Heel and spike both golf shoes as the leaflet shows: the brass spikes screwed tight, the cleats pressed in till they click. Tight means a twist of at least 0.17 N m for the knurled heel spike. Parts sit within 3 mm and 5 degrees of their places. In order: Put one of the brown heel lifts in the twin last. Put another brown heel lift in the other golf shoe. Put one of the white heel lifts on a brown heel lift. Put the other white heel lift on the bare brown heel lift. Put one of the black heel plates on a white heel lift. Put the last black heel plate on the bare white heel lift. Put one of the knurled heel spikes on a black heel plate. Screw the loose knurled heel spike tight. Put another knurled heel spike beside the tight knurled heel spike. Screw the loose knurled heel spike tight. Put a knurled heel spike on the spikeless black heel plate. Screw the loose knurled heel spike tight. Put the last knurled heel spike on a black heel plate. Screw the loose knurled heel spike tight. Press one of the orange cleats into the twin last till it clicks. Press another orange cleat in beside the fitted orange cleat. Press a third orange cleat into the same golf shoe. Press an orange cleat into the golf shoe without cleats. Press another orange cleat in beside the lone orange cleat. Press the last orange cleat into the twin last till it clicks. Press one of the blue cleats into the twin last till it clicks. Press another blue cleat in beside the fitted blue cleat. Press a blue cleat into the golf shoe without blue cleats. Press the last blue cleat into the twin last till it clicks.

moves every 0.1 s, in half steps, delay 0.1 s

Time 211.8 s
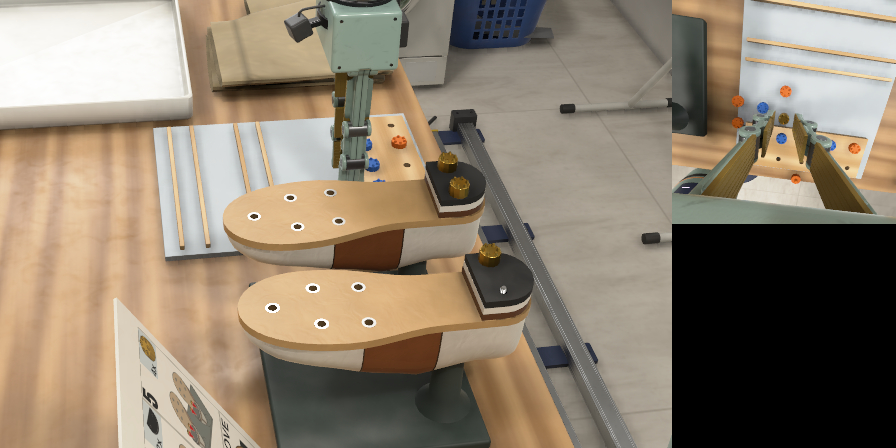C538 R514704546500600499481501598033e581527521

R498514501
R498526501
R500534500
R500530500
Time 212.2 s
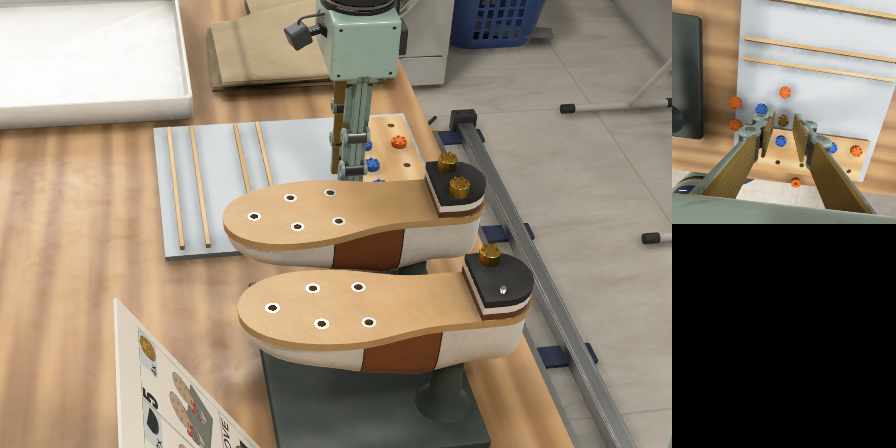C538 R514708547500600500481500598033e580528521

R500524500
R500520500
R503512501
R500506500
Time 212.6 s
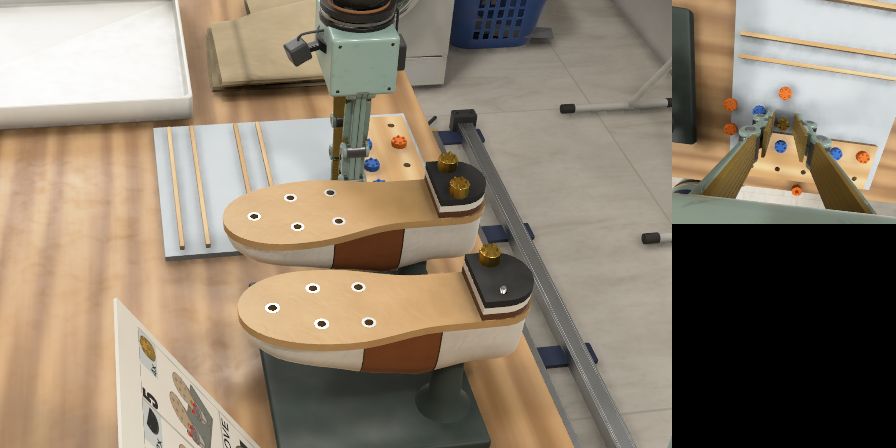C538 R514712547500600500481500598033e576530523

R500502500
R500500500500500500477
hold
hold
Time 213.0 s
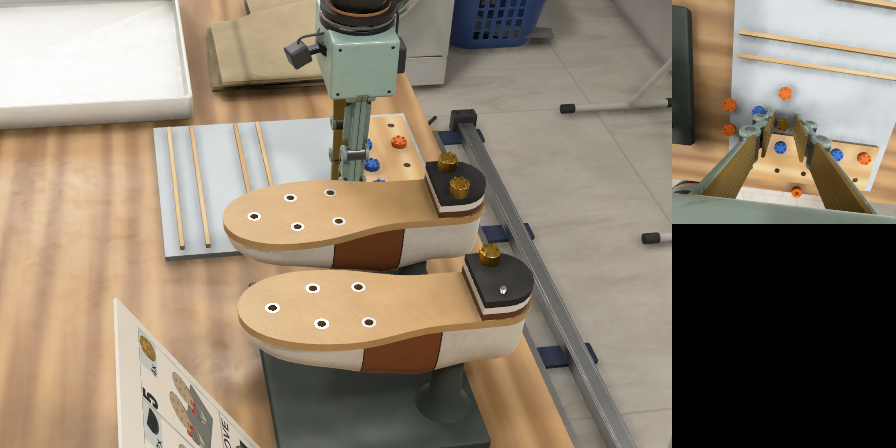C538 R514713547500600500481500598033e575531523

hold
hold
R500502500
hold
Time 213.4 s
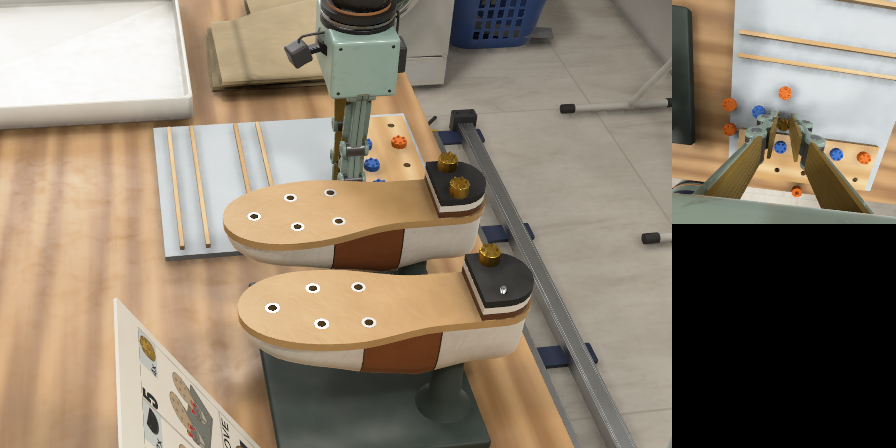C538 R514713547500600500481500598020e576530523

hold
R500474496500498500500
R501444488500490500500
R504416467500472500500
R505410444500452500500
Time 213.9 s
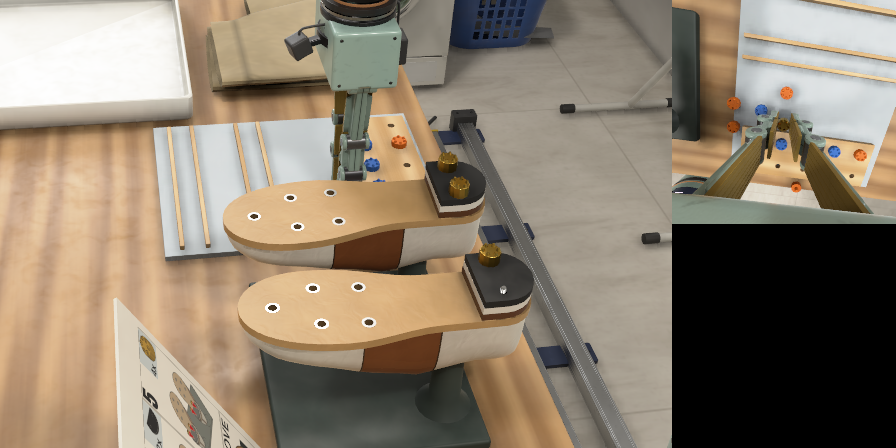C538 R514708546500600500479500598020e579528521

R509410420499434498500
R509416411499424498500
R507422411499418498500
R508426418496416497500
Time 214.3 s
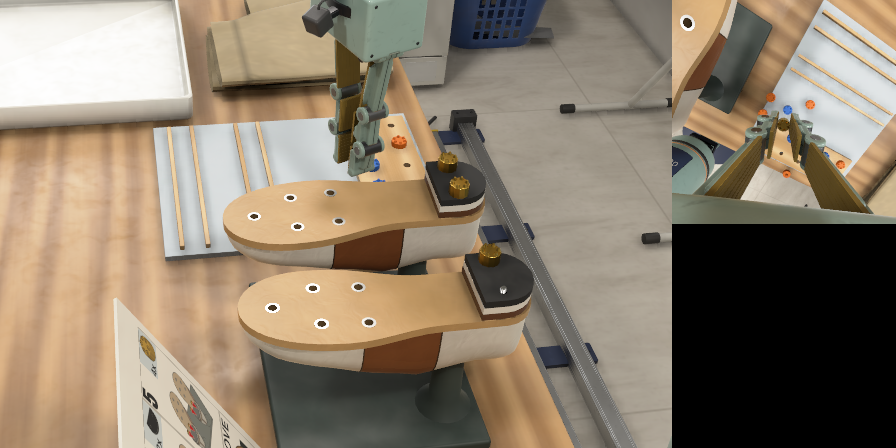C538 R516689531499600502440498580020e594519509

R510430421496416497500
R511436423496416496500
R515442423496416497500
R519452421496416497500
